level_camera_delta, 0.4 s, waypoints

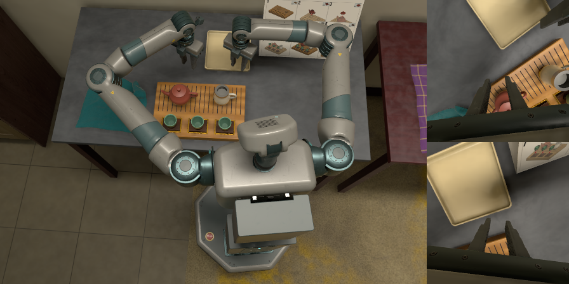R 80 1376 812, 0 100 0, 86 0 -52, 36. L -126 1316 789, 0 100 0, 86 0 -52, 36. Base. Camera 2264, -2 95 32, 100 2 0

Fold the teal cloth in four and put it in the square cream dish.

R498500500500500500500 L498501500500500500500 B520616589
